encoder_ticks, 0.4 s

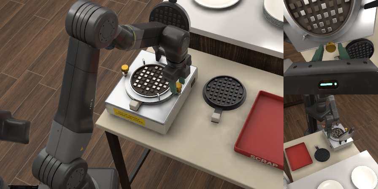R joints 32 41 84 0 55 92, 459 -329 886, 0 0 -100, 83 -56 0, 42. Torso joints 423. Base. Camera -493 -367 2047, 61 11 -78, 6 -99 -9
2414,2519,3003,2047,2672,3093,42,423,0,0,2048

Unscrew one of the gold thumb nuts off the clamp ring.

2415,2519,3005,2048,2666,3670,15,423,0,0,2048
